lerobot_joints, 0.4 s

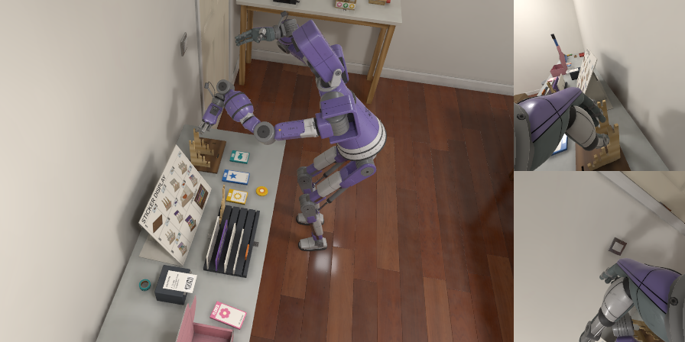R joints 97 58 -16 140 -121 82 -28, 458 -152 531, 58 81 6, 79 -54 -29, 96, tips 15 -12 123, 21 106 124, 4 106 125, -13 107 122. L joints 97 2 -56 67 6 -115 121, 665 67 187, 42 -2 -91, -17 -99 -5, 23, tips 15 -28 125, 24 -65 126, 6 -66 125, -10 -40 66. Torso joints 405. Base. Camera 492 1613 1675, -4 -65 -76, -100 1 5
{"right_j1.pos": 96.9, "right_j2.pos": 57.9, "right_j3.pos": -16.4, "right_j4.pos": 140.2, "right_j5.pos": -120.9, "right_j6.pos": 81.9, "right_j7.pos": -28.4, "right_grip.pos": 100, "right_thumb_x.pos": 14.9, "right_thumb_y.pos": -12.0, "right_thumb_z.pos": 123.1, "right_index_x.pos": 21.1, "right_index_y.pos": 105.6, "right_index_z.pos": 124.2, "right_middle_x.pos": 3.9, "right_middle_y.pos": 106.3, "right_middle_z.pos": 125.3, "right_ring_x.pos": -12.5, "right_ring_y.pos": 106.7, "right_ring_z.pos": 121.6, "left_j1.pos": 97.4, "left_j2.pos": 1.8, "left_j3.pos": -55.9, "left_j4.pos": 67.5, "left_j5.pos": 6.4, "left_j6.pos": -115.1, "left_j7.pos": 121.3, "left_grip.pos": 24, "left_thumb_x.pos": 15.1, "left_thumb_y.pos": -27.8, "left_thumb_z.pos": 124.9, "left_index_x.pos": 23.9, "left_index_y.pos": -65.0, "left_index_z.pos": 125.8, "left_middle_x.pos": 6.1, "left_middle_y.pos": -65.8, "left_middle_z.pos": 125.0, "left_ring_x.pos": -10.0, "left_ring_y.pos": -40.0, "left_ring_z.pos": 65.8, "t1.pos": 404.9, "forward.pos": 0.0, "left.pos": 0.0, "turn_left.pos": 0.0}

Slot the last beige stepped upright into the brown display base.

{"right_j1.pos": 97.3, "right_j2.pos": 57.5, "right_j3.pos": -16.8, "right_j4.pos": 140.4, "right_j5.pos": -121.2, "right_j6.pos": 82.3, "right_j7.pos": -28.2, "right_grip.pos": 100, "right_thumb_x.pos": 14.9, "right_thumb_y.pos": -12.0, "right_thumb_z.pos": 123.1, "right_index_x.pos": 21.1, "right_index_y.pos": 105.6, "right_index_z.pos": 124.3, "right_middle_x.pos": 3.9, "right_middle_y.pos": 106.3, "right_middle_z.pos": 125.3, "right_ring_x.pos": -12.6, "right_ring_y.pos": 106.7, "right_ring_z.pos": 121.6, "left_j1.pos": 95.3, "left_j2.pos": 9.8, "left_j3.pos": -56.2, "left_j4.pos": 78.6, "left_j5.pos": 9.8, "left_j6.pos": -114.1, "left_j7.pos": 117.5, "left_grip.pos": 24, "left_thumb_x.pos": 15.2, "left_thumb_y.pos": -27.7, "left_thumb_z.pos": 124.9, "left_index_x.pos": 23.9, "left_index_y.pos": -66.0, "left_index_z.pos": 124.8, "left_middle_x.pos": 6.0, "left_middle_y.pos": -65.9, "left_middle_z.pos": 124.9, "left_ring_x.pos": -10.1, "left_ring_y.pos": -40.6, "left_ring_z.pos": 65.2, "t1.pos": 405.3, "forward.pos": 0.0, "left.pos": 0.2, "turn_left.pos": 0.0}
